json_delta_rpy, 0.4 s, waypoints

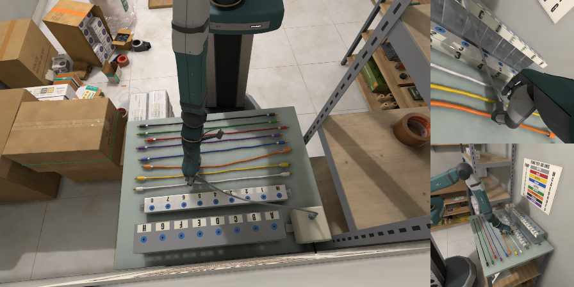R 612 -110 10, 5 3 -100, 96 -28 4, 9, tips 17 29 106, 18 64 107, 6 43 74. Base. Camera 884 -10 827, -44 -3 -90, -1 100 -3

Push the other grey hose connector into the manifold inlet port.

{"arm": {"position": {"x": -0.5, "y": 0.1, "z": -5.8}, "rotation": {"roll": -0.1, "pitch": -0.1, "yaw": -0.1}, "grip": 0.08, "thumb": {"thumb_x": 0.0, "thumb_y": 2.4, "thumb_z": 0.0}, "index": {"index_x": -0.2, "index_y": -2.4, "index_z": 0.0}, "middle": {"middle_x": -0.1, "middle_y": 0.1, "middle_z": -0.5}}}
